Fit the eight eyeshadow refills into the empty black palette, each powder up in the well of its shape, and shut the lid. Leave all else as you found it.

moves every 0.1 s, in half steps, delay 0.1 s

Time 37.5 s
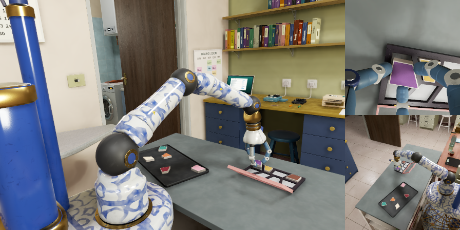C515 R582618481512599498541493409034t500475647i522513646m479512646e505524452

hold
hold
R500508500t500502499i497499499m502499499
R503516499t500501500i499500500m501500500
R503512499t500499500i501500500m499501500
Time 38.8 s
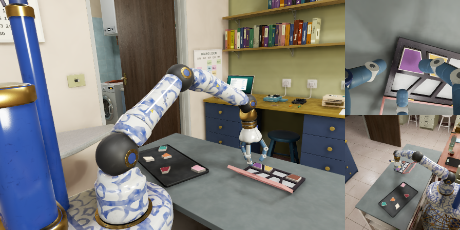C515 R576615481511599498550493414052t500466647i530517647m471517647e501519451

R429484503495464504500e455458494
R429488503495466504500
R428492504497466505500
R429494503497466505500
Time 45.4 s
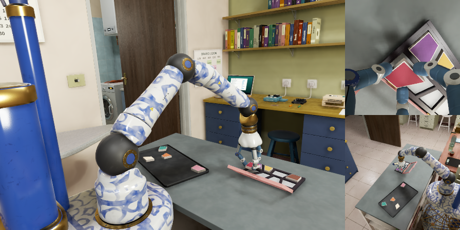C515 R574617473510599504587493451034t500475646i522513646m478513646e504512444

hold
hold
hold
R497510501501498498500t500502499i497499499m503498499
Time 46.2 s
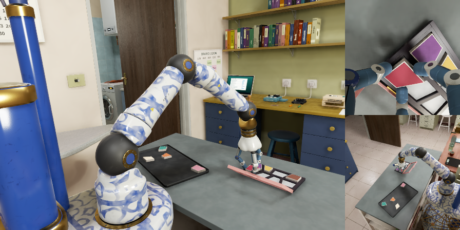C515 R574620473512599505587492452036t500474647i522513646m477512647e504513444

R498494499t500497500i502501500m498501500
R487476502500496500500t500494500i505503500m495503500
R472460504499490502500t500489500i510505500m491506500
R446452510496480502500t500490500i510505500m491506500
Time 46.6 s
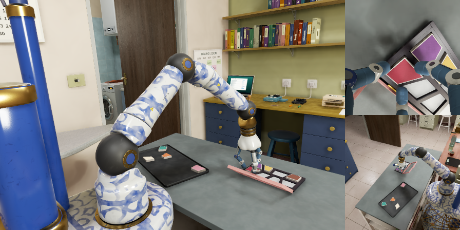C515 R573618473512599506588492453042t500471647i524514646m474514647e503511443

R424456516495472504500t500493500i507504500
R409464516494468506500
R407476517493468505500
R404486518493468505500e447470495
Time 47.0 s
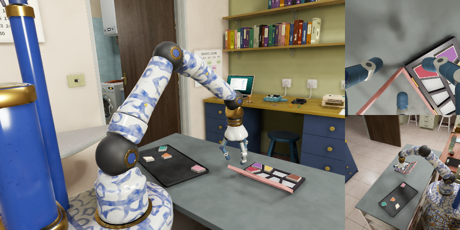C515 R557609476508600505595493471062t500461647i534519647m466520647e493501440

R401492519494468506500e450474494
R401500519496468507500
R404508518496468507500
R415520518497470505500
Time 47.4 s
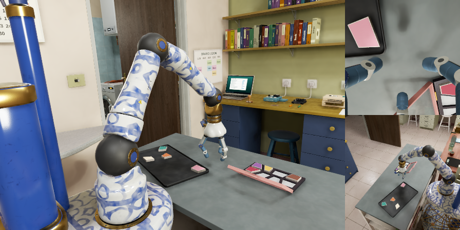C515 R536607480504600502600496496063t500460647i534520647m465520647e482495438

R429530514497474505500
R454536508497480505500
R476534505498486503500
R492520502499492502500
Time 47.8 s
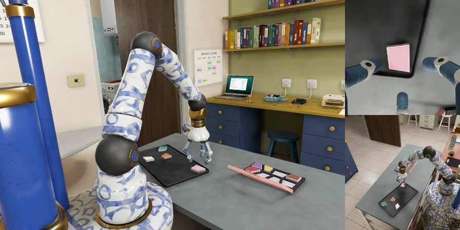C515 R520613483501600500599499516063t500460647i534520647m465520647e478495440

R497506501
hold
hold
R490512497
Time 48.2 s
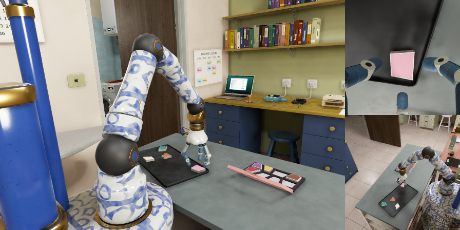C515 R519616483500600500598500519063t500460647i534520647m465520647e479496441

R481524496
R487522499
R495516501
R493508500
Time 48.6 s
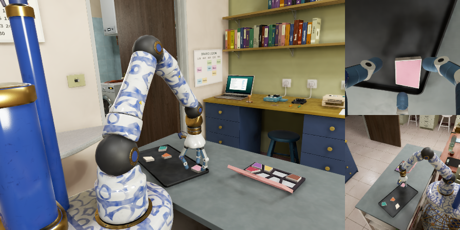C515 R516620483500600500598500519063t500460647i534520647m465520647e478497442

R485502498
R476500498
R473500498
R491500499
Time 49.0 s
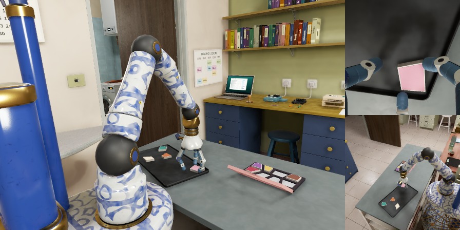C515 R512621483500600500598500519063t500460647i534520647m465520647e477496442

R511500502
R513500501
hold
hold
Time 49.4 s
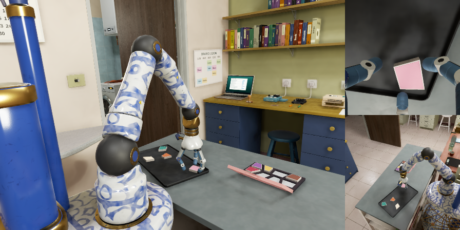C515 R513621483500600500598500519063t500460647i534520647m465520647e477496442

hold
R503500499500494500500
R506500501500486500500
R511500502500480500500
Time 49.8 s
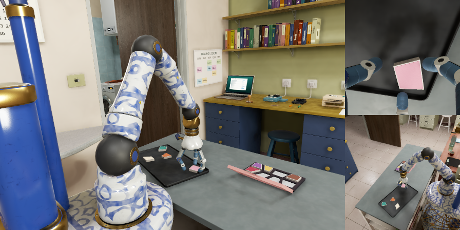C515 R514621483500600500597500523063t500460647i534520647m465520647e478496442

R512502500500478500500
R511502502500480500500
R509500501500482500500
R504504500
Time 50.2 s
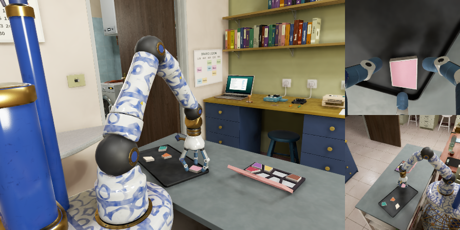C515 R516621483500600500593500537063t500460647i534520647m465520647e480497442

R500510500
R500508500
hold
hold
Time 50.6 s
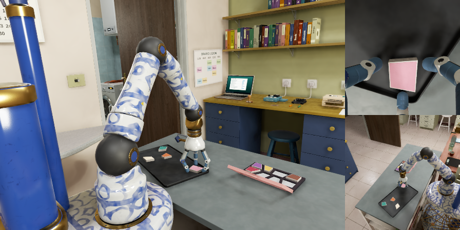C515 R516622483500600500592500540062t500460647i534520647m467519647e481498443

Rm498501500
hold
Rt500503500i498499500m502499500
Rt500508500i493496500m507496500
Rt500503500i499499500m501499500
Rt500504499i495497499m505497499
R500500500t500502500i498499500m502499500
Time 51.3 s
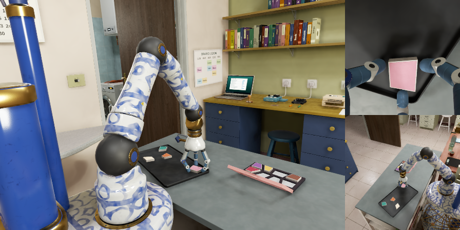C515 R516622483500600500592500540053t500466647i530518647m470517646e481498443

Rt500505500i496498500m504498500
Ri497498500m503498500
Rt500504500i496498500m504498500
Ri497498499m503498499
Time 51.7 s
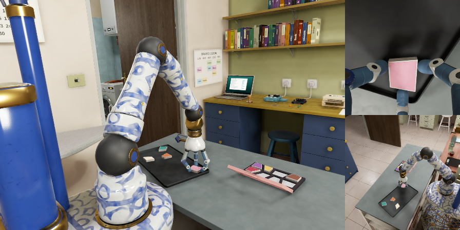C515 R516622483500600500592500540046t500470647i527516646m473516646e481498443

Rt500502499i497498499m503498499
Rt500502499i497498499
hold
R501500498
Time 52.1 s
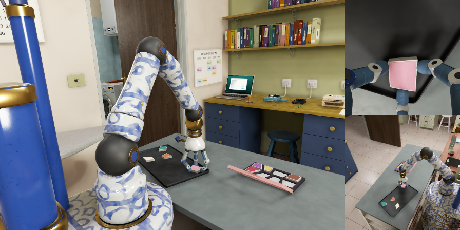C515 R516622483500600500592500540044t500470646i527515646m474515646e481498443

hold
hold
hold
R500494500
R503486499
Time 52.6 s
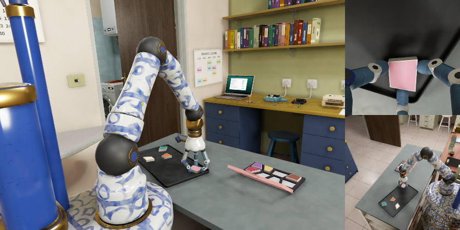C515 R516622483500600500592500540044t500470646i527515646m474515646e481498443

R514474496
R530466492
R554462487499504497500
R577460483498506496500
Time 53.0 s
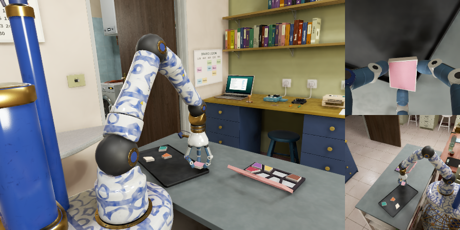C515 R521616482500600500592500539044t500470646i527515646m474515646e481496440

R589466478497506498500
R594476478497506498500
R596482478498506496500
R596486478498506496500
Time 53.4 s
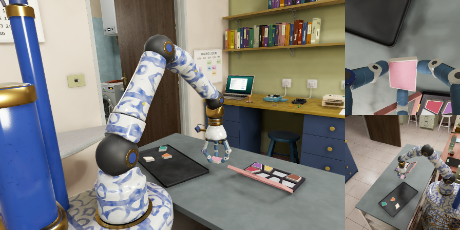C515 R541610477502600498594499535044t500470646i527515646m474515646e488497438

R596492478498506496500
R596496478498506496500
R596498478498508496500
R595500477499506495500
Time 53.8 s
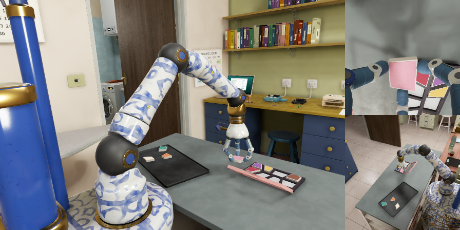C515 R563608472503600495595498530044t500470646i527515646m474515646e498504439

R596504478499506495500
R594508478498506496500
R594516478498506496500
R591522479499506495500
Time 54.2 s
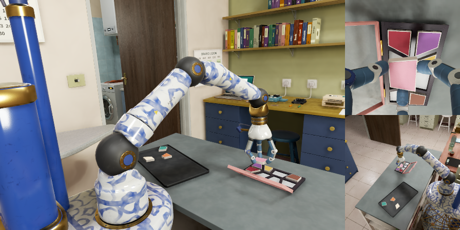C515 R584610467505600493597497526044t500470646i527515646m474515646e510515439

R572526484499504495500
R551528488500504496500
R531526495
R517524498499502497500
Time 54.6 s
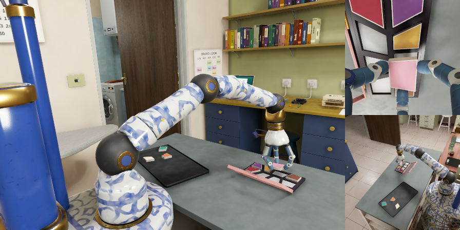C515 R598615464507599492597495522044t500470646i527515646m474515646e521529438

R507514500
R500504500
hold
hold
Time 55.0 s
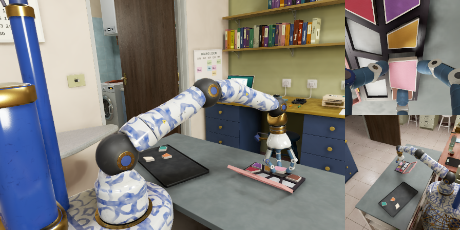C515 R599618464508599491597494522044t500470646i527515646m474515646e523532438

hold
hold
R501508498t500501500i499499500m501499500
R501516498502500501500t500500501i499500500m501500500
Rt500499500i501501500m499501500
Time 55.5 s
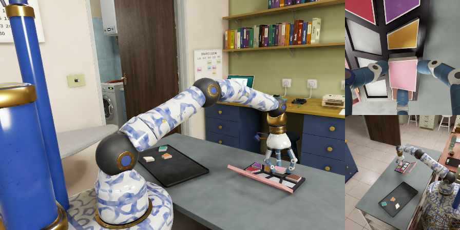C515 R599619464508599492597494522044t500470646i527515646m474515646e523532438

Rt500498500i502501500m498501500
Rt500497499i502501500
R497494501t500496500i503501500m497502500
R480482507t500495500i503502500m496502500
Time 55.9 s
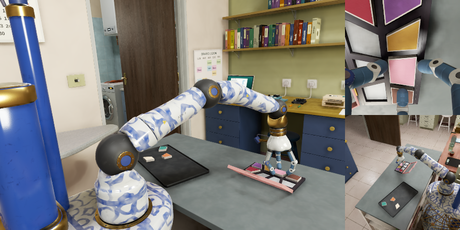C515 R600620464508599492597494522048t500468647i528516647m472516646e523533438

R459472515i503502500
R432470525501500503500
R414474533m499501500
R403480536501502503500
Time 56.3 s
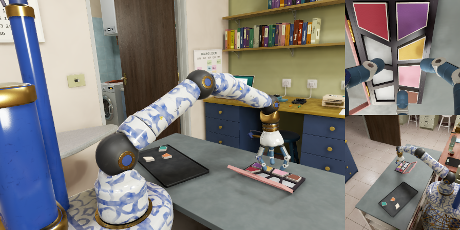C515 R591615467507599493597494522057t500463647i532518647m469518646e517524440

R400486536
R403490536501500503500
R403492536502500504500
R402492537502500504500e440464511
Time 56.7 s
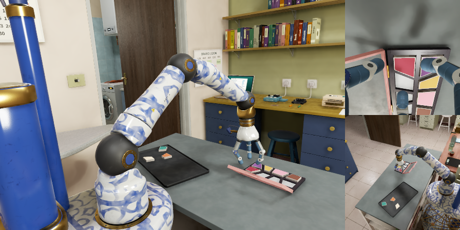C515 R569612475506600494598495521057t500463647i532519647m468518646e503511443

R402494537
R402496537501500503500
R402498537502500504500
R400498536
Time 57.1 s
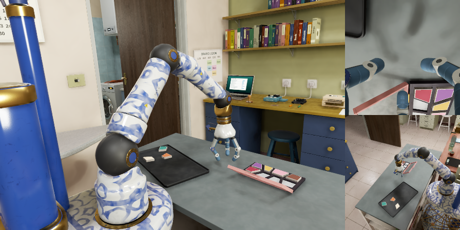C515 R547611483505600495598496521058t500463647i532519647m468518646e490503444

R400500536501500503500
R402500537501500503500
R402500537502500504500
R402502537
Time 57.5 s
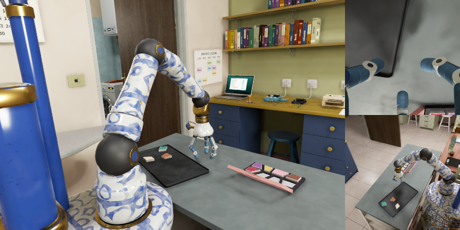C515 R525610491504600496598497521058t500463647i532519647m468518646e478499445

R402502537501500503500
R402502537501500503500
R400502536502500504500
R400504536
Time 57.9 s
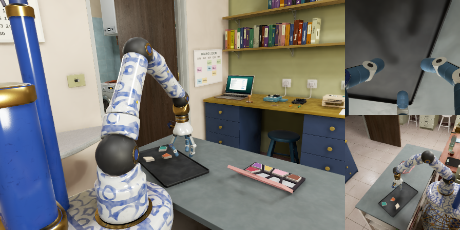C515 R503611500503600497598498521058t500463647i532519647m468518646e468497446

R403506536
R403506536502500504500
R403506536
R411508534
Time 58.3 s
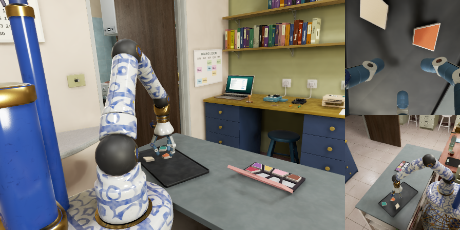C515 R481612508501600499598499521058t500463647i532519647m468518646e459498448

R420512530502500501500
R437512524
R459512515501500503500
R479508508
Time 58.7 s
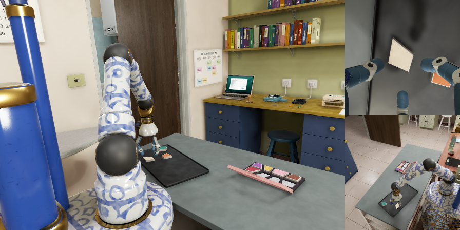C515 R464615514501600500598499521058t500463647i532519647m468518646e452501451

R494502503502500501500
hold
R501498498
R501502498
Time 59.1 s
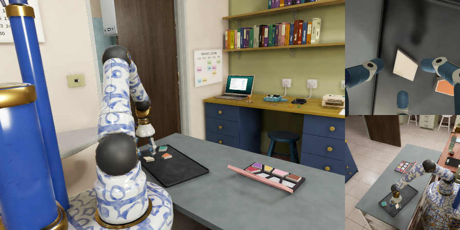C515 R461616516500600500598500521058t500463647i532519647m468518646e451502452

R503516499
R504528500
R503530502500502500500
R500524500
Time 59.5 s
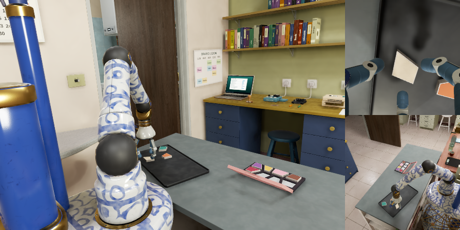C515 R461619516500600500598500520058t500463647i532519647m468518646e451503454

R500514500
hold
R500498500
hold
